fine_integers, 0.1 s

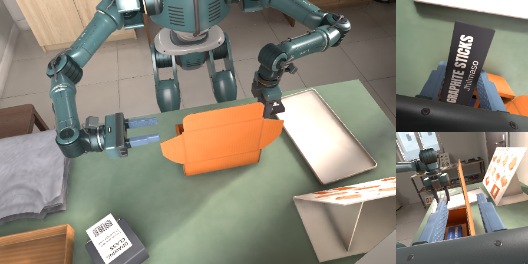R 558 -188 1001, 1 100 0, 100 -1 0, 44. L 431 162 859, -1 0 -100, 100 5 -1, 44. Base. Camera 1078 -139 1617, -62 8 -78, 18 98 -5
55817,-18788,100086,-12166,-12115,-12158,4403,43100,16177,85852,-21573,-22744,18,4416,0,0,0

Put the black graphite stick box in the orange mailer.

55814,-18806,100079,-12169,-12111,-12149,4403,44671,10118,85652,-21771,-22554,17,3425,-17,-7,0
